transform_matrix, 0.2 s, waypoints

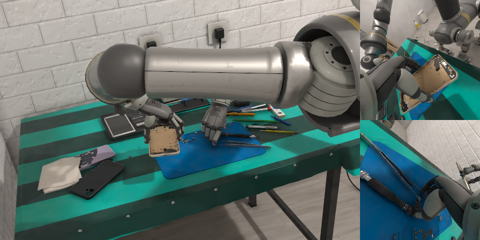R 645 233 3, 11 14 -98, -80 60 0, 11, tips 14 23 90, 15 56 91, 5 36 62, -8 34 55, -18 33 50. L 580 405 105, 1 0 -100, 23 97 0, 72, tips 12 4 104, 20 -81 105, 5 -82 105, -8 -36 47, -18 -35 42. Camera -275 594 636, 84 -24 -48, -32 -94 -10
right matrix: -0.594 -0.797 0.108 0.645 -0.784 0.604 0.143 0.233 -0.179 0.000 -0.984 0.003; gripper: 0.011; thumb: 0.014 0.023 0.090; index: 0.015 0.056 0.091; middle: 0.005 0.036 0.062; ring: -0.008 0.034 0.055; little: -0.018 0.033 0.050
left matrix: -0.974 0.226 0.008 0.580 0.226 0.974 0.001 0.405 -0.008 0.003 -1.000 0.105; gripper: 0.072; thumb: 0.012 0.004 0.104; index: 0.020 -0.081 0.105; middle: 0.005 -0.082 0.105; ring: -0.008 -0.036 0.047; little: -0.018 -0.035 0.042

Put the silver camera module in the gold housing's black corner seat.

right matrix: -0.594 -0.797 0.108 0.645 -0.784 0.604 0.142 0.234 -0.179 0.000 -0.984 0.001; thumb: 0.014 0.022 0.090
left gripper: 0.058; thumb: 0.014 -0.026 0.104; index: 0.018 -0.062 0.106; middle: 0.005 -0.071 0.105; ring: -0.008 -0.035 0.047
